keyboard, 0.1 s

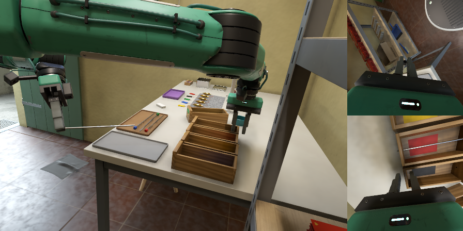R 259 303 709, 0 100 -1, -95 0 30, 26. L -273 256 520, 35 75 -56, -23 65 73, 11. Camera 358, 3 36 93, 100 -9 0

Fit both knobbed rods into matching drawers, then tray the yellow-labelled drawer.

R> f3 L> x11
